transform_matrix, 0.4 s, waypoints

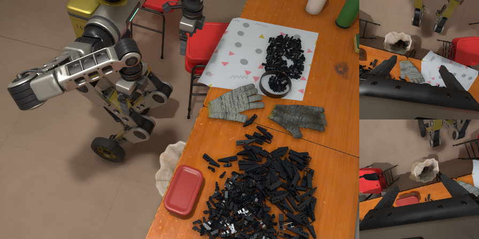R 264 -319 1016, 0 0 -100, 6 100 0, 110. L 338 -29 1023, -3 -4 -100, -3 100 -4, 110. Camera 602 -852 1909, -17 49 -86, 93 36 2
right matrix: -0.998 0.062 0.001 0.264 0.062 0.998 0.000 -0.319 -0.001 0.000 -1.000 1.016; gripper: 0.110
left matrix: -0.999 -0.032 -0.034 0.338 -0.031 0.999 -0.039 -0.029 0.035 -0.038 -0.999 1.023; gripper: 0.110

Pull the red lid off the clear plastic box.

right matrix: -0.845 0.534 -0.006 0.346 0.534 0.845 0.009 -0.362 0.010 0.004 -1.000 0.973
left matrix: -0.916 -0.301 -0.267 0.326 -0.198 0.915 -0.351 -0.041 0.350 -0.268 -0.898 0.975
